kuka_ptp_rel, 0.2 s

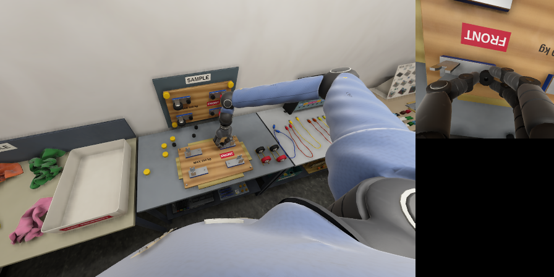R joints 80 44 -106 107 -69 -14 51, 667 -248 61, 1 0 -100, -18 98 0, 16, tips 0 -20 176, 15 17 178, -15 20 178. Torso joints 856. Camera 130 -24 865, 60 -13 -79, -22 -98 0

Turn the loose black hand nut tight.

PTP_REL {A1 -0.67, A2 0.05, A3 0.99, A4 -0.16, A5 -0.76, A6 -0.09, A7 14.25}
GRIP(1.2)
